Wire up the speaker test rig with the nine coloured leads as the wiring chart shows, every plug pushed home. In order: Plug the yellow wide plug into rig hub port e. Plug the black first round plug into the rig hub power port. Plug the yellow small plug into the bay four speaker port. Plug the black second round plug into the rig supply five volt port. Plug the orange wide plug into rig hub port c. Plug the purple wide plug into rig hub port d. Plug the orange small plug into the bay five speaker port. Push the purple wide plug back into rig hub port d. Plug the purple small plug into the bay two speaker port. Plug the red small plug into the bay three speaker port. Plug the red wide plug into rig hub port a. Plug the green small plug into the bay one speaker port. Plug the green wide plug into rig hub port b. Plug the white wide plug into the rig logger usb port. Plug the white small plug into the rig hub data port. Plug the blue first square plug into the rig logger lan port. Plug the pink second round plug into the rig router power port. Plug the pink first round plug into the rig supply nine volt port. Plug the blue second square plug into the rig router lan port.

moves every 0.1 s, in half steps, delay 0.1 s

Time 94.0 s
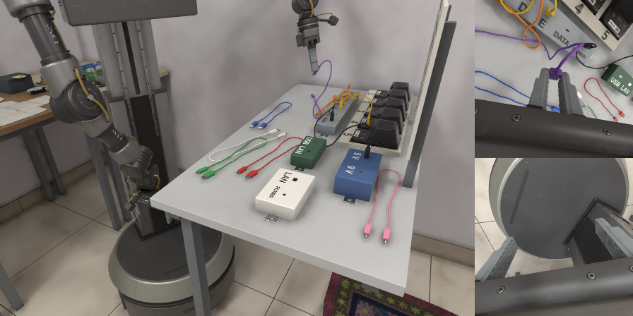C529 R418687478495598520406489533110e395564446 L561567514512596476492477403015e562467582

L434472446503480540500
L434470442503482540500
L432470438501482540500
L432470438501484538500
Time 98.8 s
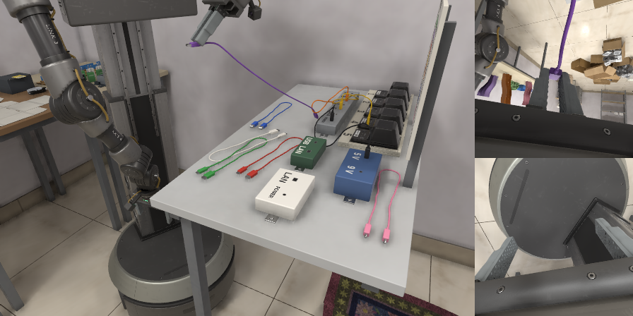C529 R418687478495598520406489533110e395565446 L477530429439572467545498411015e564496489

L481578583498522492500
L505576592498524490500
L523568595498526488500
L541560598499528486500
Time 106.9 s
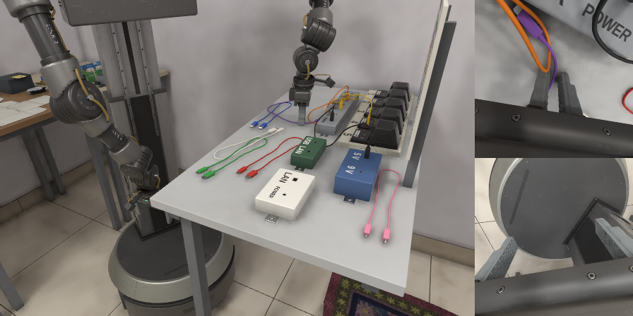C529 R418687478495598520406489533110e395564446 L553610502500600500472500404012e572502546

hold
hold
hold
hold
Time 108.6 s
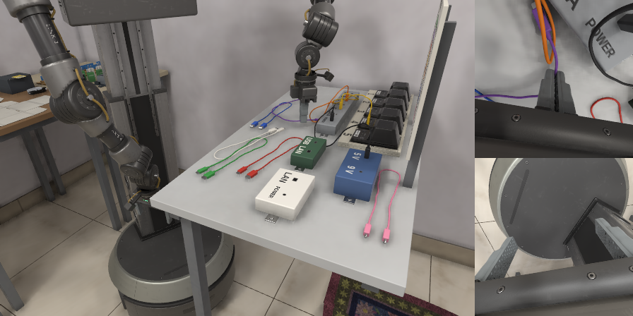C529 R418687478495598520406489533110e395564446 L553606497500600500510500401002e572502544

L502494492500476500500
L502494492500476500500
L504492492500476500500
L504492492500476500500
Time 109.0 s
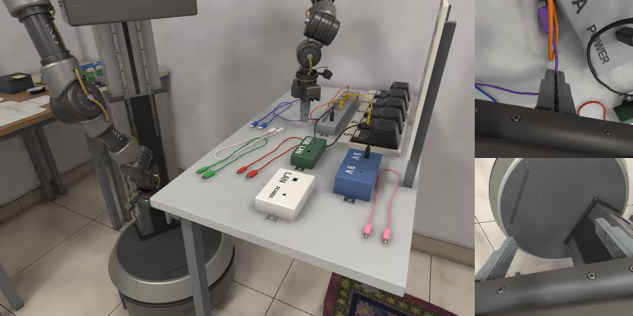C529 R418687478495598520406489533110e395564446 L554605495500600500528500404002e572502543

L504490494500476500500
L504490496500476500500
L506488496500478500500
L508486496500478500500
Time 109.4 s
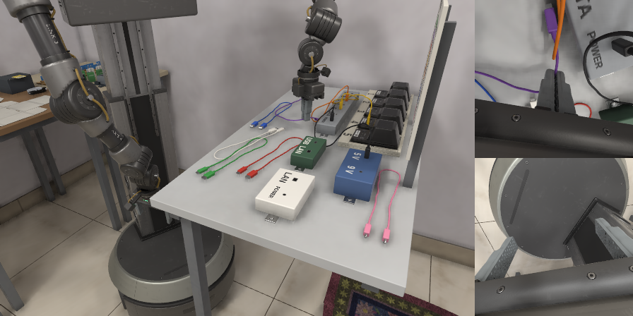C529 R418687478495598520406489533110e395564446 L554603494500600500542500409002e573501543

L512480496500478500500
L516472499500480500500
L518464501
L518460503500498500500
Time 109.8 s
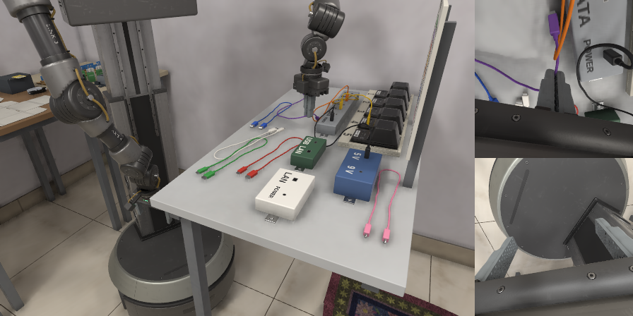C529 R418687478495598520406489533110e395564446 L557599494500600500555500416002e573500544

L516456503500504500500
L512454502500506500500
L506456500e504474504
L502460496500504500500
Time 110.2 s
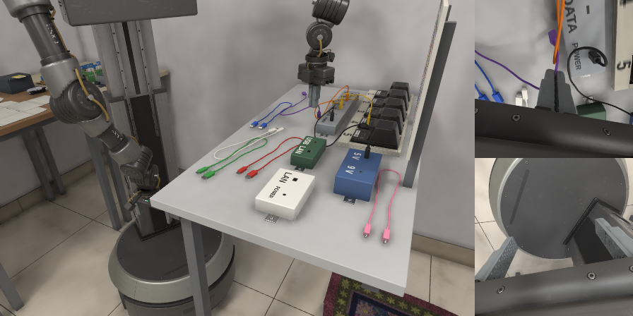C529 R418687478495598520406489533110e395564446 L560590494500600500554499416002e574494547

L500474498
hold
hold
L500500500
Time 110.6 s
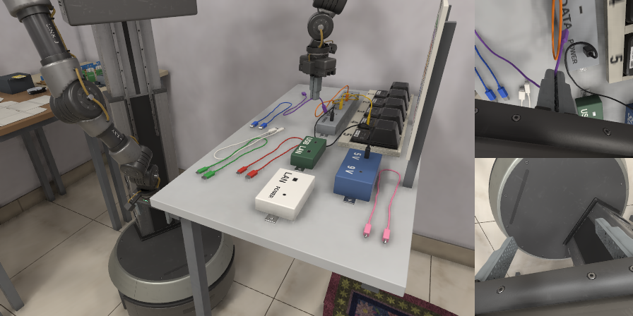C529 R418687478495598520406489533110e395564446 L560585494500600500553499415002e574492547

hold
hold
hold
hold
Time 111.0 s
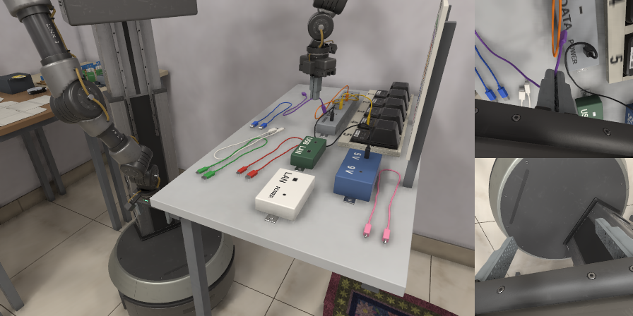C529 R418687478495598520406489533110e395564446 L560585494500600500553500415002e574492547

hold
hold
L481492485500504500500
L463484473500510500500
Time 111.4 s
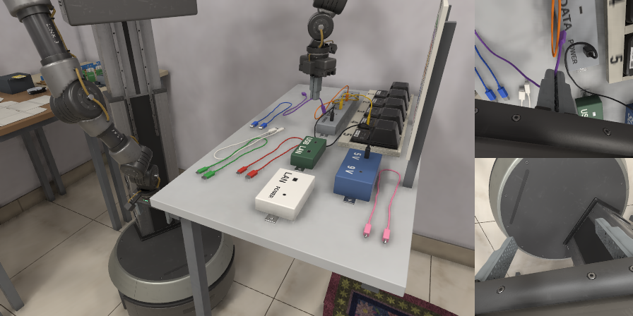C529 R418687478495598520406489533110e395564446 L560585494500600500553500415002e574492547

L447484468500516500500
L443490474500520500500e506498454
L448498486500526500500e503496458
L462504499500530500500
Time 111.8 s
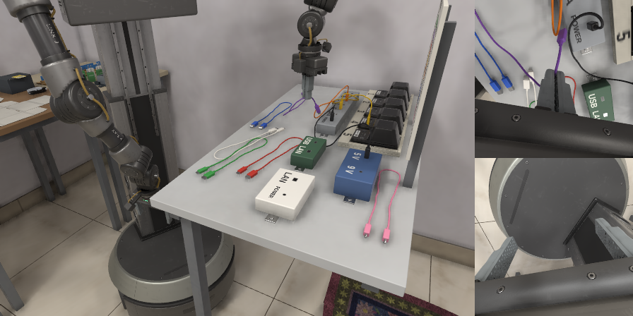C529 R418687478495598520406489533110e395564446 L550583488501600499543499410002e575492538

L474508507502532500500
L482510509500532498500
L488508508500532498500
L490508506500534498500
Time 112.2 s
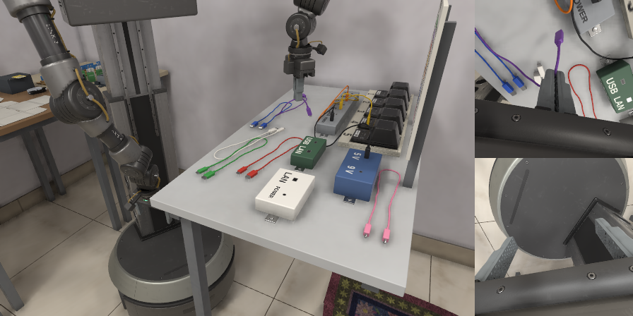C529 R418687478495598520406489533110e395564446 L545584489501600500522499402002e575494536

L494508506500534498500
L494510508500532498500
L496510510500532498500
L498508510500532498500
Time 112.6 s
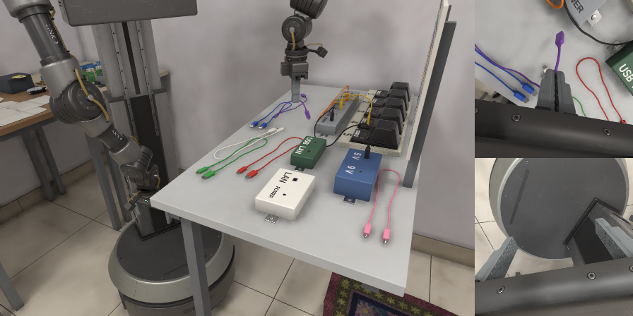C529 R418687478495598520406489533110e395564446 L544586491502600500500500400002e575495537

L498508508498532498500
L498508508498532498500
L498510508500532496500
L500510510500534496500
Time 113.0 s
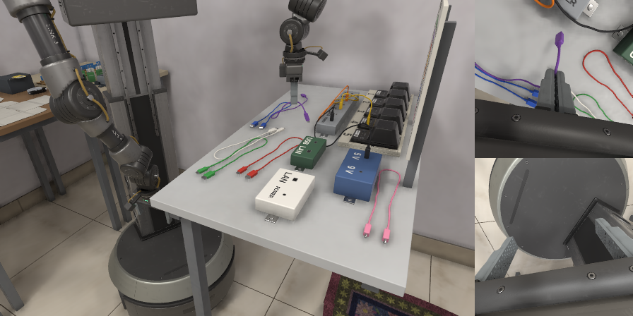C529 R418687478495598520406489533110e395564446 L543588492504600498478499403002e574496538

L500510508500534498500
L500510510498532498500
L500510510498532498500
L500510510498532496500
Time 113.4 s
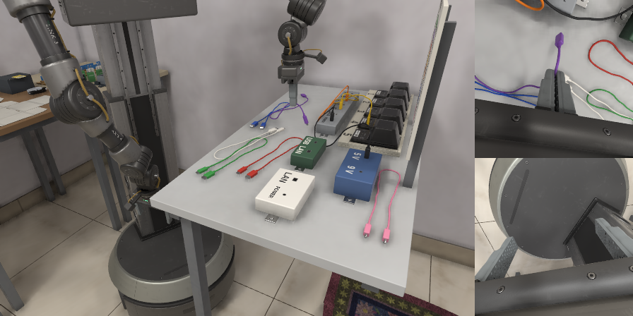C529 R418687478495598520406489533110e395564446 L543590494505600497456500410002e574497541

L500512510498532498500
L502514512498532498500
L504514512498532498500
L503516514498532496500
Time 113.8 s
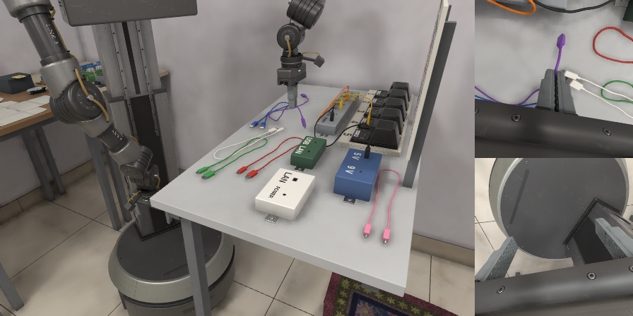C529 R418687478495598520406489533110e395564446 L544593496506600495438499422002e573497544

L503518516498532496500
L503522518498534496500
L503528522496534496500
L505536528494532498500
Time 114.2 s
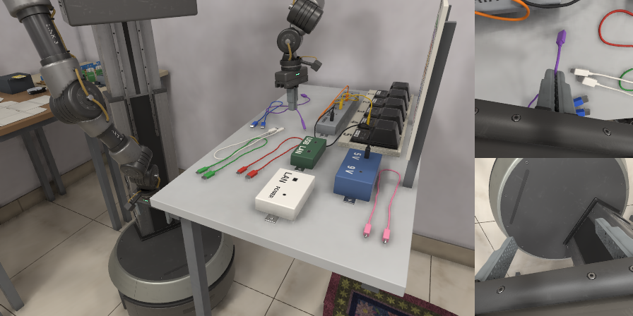C529 R418687478495598520406489533110e395564446 L544597499507599492422501438002e572498550

L505544532492530498500
L507546536492528496500
L503544538492526496500
L501536534494522498500
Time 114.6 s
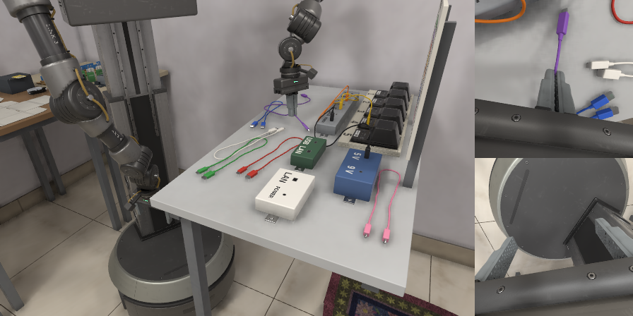C529 R418687478495598520406489533110e395564446 L545605506507599487411500455002e570499558

L501522522496514498500
hold
hold
L498500500
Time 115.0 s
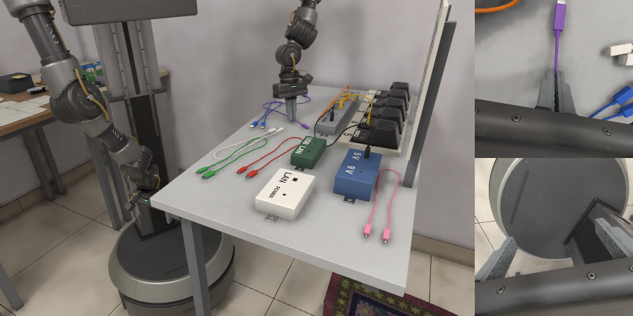C529 R418687478495598520406489533110e395564446 L546609509507598484407501462002e569499561

hold
L498500500500500500510
hold
hold
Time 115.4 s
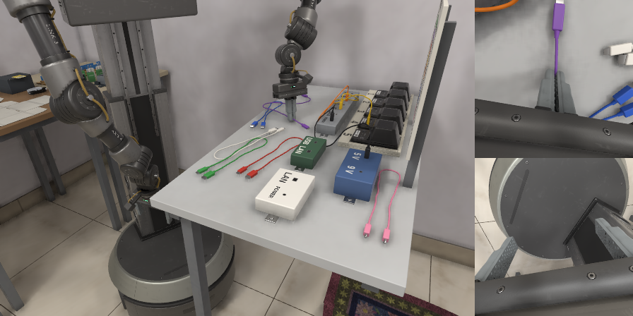C529 R418687478495598520406489533110e395564446 L545609509507598484407501462002e569499561

hold
hold
hold
L500484500
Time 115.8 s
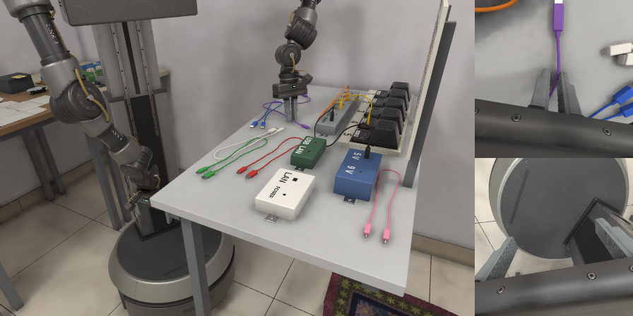C529 R418687478495598520406489533110e395564446 L545609509507598484407501462012e569499561

L500454500500496502500
L502422502500486502500
L506400502500468502500
L512396502500452504500
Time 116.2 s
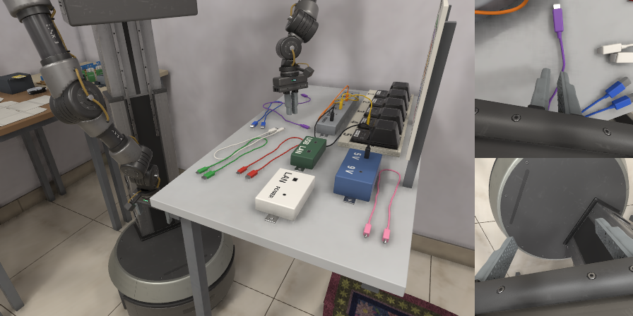C529 R418687478495598520406489533110e395564446 L546599510507598484410500457012e570491565

L518408505500444506500
L524424507500440506500
L530438507500440506500
L534448509500440506500
